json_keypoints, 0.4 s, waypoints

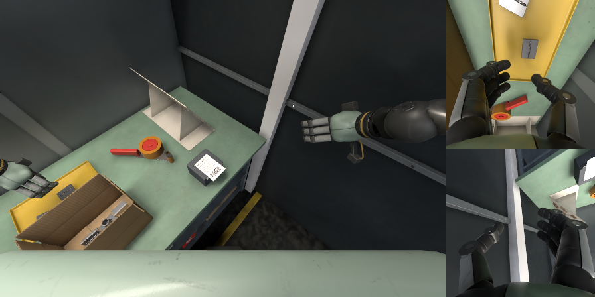R 496 -293 329, 61 24 -75, -33 94 4, 59, tips 0 -40 145, 23 37 146, 0 37 146, -23 38 146. L 387 648 148, 14 -2 -99, 63 77 7, 37, tips 0 28 145, 23 -26 146, 0 -27 146, -23 -26 146. Base. Head 0 55. Camera 125 1 747, 57 0 -82, 0 -100 0
{"right": {"points": [422.4, -322.7, 419.6, 508.5, -330.7, 327.5, 482.6, -256.1, 330.7], "thumb": [0.0, -39.7, 144.7], "index": [23.0, 37.2, 146.4], "middle": [0.0, 37.1, 146.2], "ring": [-23.0, 37.5, 146.5]}, "left": {"points": [370.4, 650.9, 267.2, 405.2, 670.1, 150.4, 369.3, 625.8, 146.4], "thumb": [0.0, 28.2, 144.7], "index": [23.0, -25.9, 146.4], "middle": [0.0, -26.7, 146.1], "ring": [-23.0, -25.7, 146.4]}, "base": [0.0, 0.0, 0.000], "head": [0.000, 0.961]}

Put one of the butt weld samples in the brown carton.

{"right": {"points": [422.9, -322.1, 419.5, 508.9, -330.0, 327.4, 483.1, -255.6, 330.5], "thumb": [0.0, -39.7, 144.6], "index": [23.0, 37.5, 146.4], "middle": [0.0, 37.3, 146.2], "ring": [-23.0, 37.9, 147.1]}, "left": {"points": [407.2, 680.0, 212.6, 423.7, 701.5, 92.2, 387.0, 657.3, 93.1], "thumb": [0.0, 28.4, 144.7], "index": [23.0, -25.5, 146.2], "middle": [0.0, -26.6, 146.2], "ring": [-23.0, -26.3, 146.4]}, "base": [-0.2, 0.1, 0.000]}
